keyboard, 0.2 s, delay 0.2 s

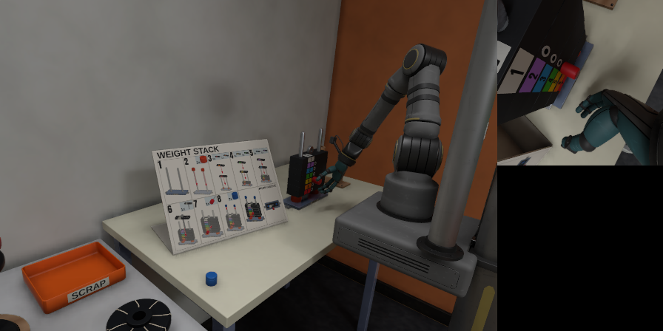R 281 401 1103, -82 49 -28, 37 84 41, 46, tips 12 10 105, 18 68 106, 3 68 106. Base. Camera 515, 1 30 96, 100 -5 0

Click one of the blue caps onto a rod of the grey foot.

> a23 r4 s18 i2 q7 l3
